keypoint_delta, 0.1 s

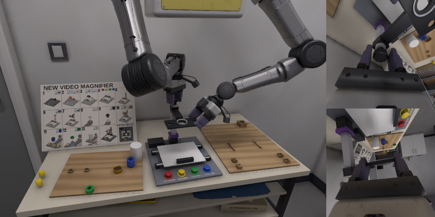R 141 390 752, -69 71 -16, 23 -1 -97, 63. L 55 336 855, 0 100 0, -69 0 -72, 42. Base. Camera 584, 0 41 91, 100 -1 0

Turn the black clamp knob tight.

R501500500499498495496499506 L501500500505500518493500485 B500500500
